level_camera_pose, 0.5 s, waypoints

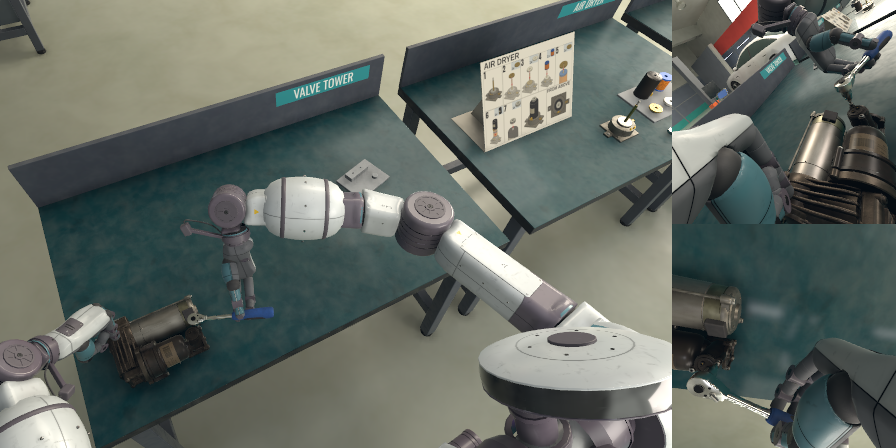R -169 1007 465, 17 32 -93, 10 93 34, 12, tips 21 41 153, 34 71 154, 9 76 154. L -462 1038 409, 6 98 19, -34 20 -92, 0, tips 30 -55 100, 25 -63 155, 8 -54 93. Base. Camera 1134, 4 81 58, 100 -5 0
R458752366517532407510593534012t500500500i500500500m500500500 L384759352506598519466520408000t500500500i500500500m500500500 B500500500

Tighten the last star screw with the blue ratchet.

R453753348451533419532593518000t514547477i497487495m498471483 L384765353506598517465518408000i499495501 B500500501
